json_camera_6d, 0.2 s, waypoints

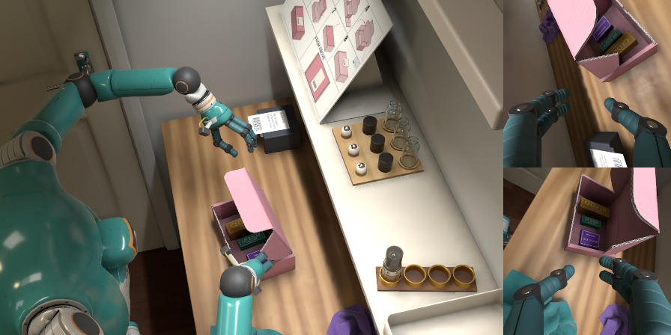R 3 251 1629, 14 6 99, 75 -66 -7, 35, tips 0 -27 146, 12 26 147, -12 25 147. L -26 -51 1813, 60 73 34, -70 26 67, 49, tips 0 34 146, 12 -33 146, -12 -32 147. Base. Camera 1595, -6 -62 -79
{"right": {"position": [0.003, 0.251, 1.629], "rotation": [-0.648, -0.749, 0.138, 0.748, -0.660, -0.068], "gripper": 0.035, "thumb": [0.000, -0.027, 0.146], "index": [0.012, 0.026, 0.147], "middle": [-0.012, 0.025, 0.147]}, "left": {"position": [-0.026, -0.051, 1.813], "rotation": [-0.393, 0.637, -0.663, -0.699, 0.261, 0.666], "gripper": 0.049, "thumb": [0.000, 0.034, 0.146], "index": [0.012, -0.033, 0.146], "middle": [-0.012, -0.032, 0.147]}, "base": [0.000, 0.000, 0.000]}

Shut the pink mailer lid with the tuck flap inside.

{"right": {"position": [0.042, 0.230, 1.616], "rotation": [-0.766, -0.621, 0.167, 0.612, -0.783, -0.108], "gripper": 0.044, "thumb": [0.000, -0.031, 0.146], "index": [0.012, 0.030, 0.147], "middle": [-0.012, 0.030, 0.147]}, "left": {"position": [-0.023, -0.040, 1.807], "rotation": [-0.408, 0.642, -0.649, -0.693, 0.245, 0.678], "gripper": 0.049, "thumb": [0.000, 0.034, 0.146], "index": [0.012, -0.033, 0.147], "middle": [-0.012, -0.033, 0.147]}, "base": [0.001, 0.000, 0.000]}
